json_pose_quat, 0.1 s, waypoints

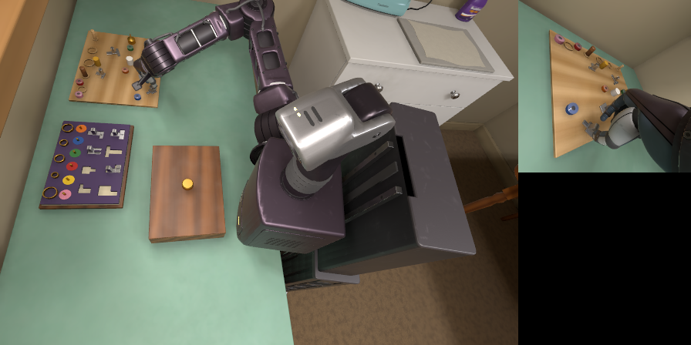R 436 -379 842, -11 -13 -99, 78 -63 0, 10, tips 12 24 104, 13 56 106, 5 37 63, -9 34 55, -18 33 50. Base. Camera 195 201 1490, -16 -47 -87, -97 -9 23
{"arm": {"position": [0.436, -0.379, 0.842], "rotation": [0.036, 0.898, 0.431, -0.077], "gripper": 0.010, "thumb": [0.012, 0.024, 0.104], "index": [0.013, 0.056, 0.106], "middle": [0.005, 0.037, 0.063], "ring": [-0.009, 0.034, 0.055], "little": [-0.018, 0.033, 0.050]}, "base": [0.000, 0.000, 0.000]}

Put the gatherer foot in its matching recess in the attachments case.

{"arm": {"position": [0.435, -0.380, 0.830], "rotation": [0.038, 0.896, 0.435, -0.079], "gripper": 0.011, "thumb": [0.013, 0.023, 0.104], "index": [0.013, 0.057, 0.106]}}
